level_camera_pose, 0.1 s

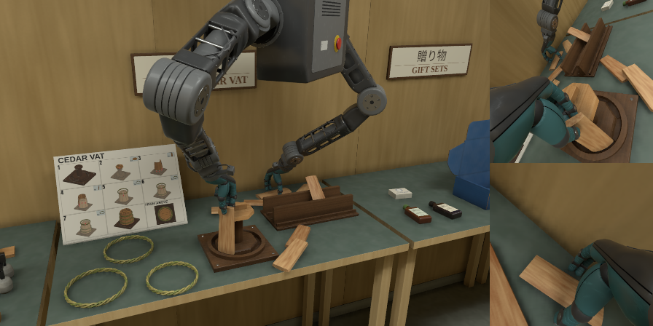R 119 673 1545, 0 100 0, -49 0 87, 69, tips 15 5 125, 23 89 125, 6 89 125, -10 41 66. L -60 524 1068, -1 100 -6, -39 -6 -92, 7, tips 15 -37 123, 24 -59 125, 6 -59 124, -10 -43 56. Base. Camera 692, 0 33 94, 100 1 0
R530668636500600500451500587069t500500500i500500500m500500500r500500500 L485631517499600494461494408007t500500500i500500500m500500500r500500500 B500500500

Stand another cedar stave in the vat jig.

R530669636500600500451500587069m500501500 L485632517499600493461493408000t501480492i498509496m499508497
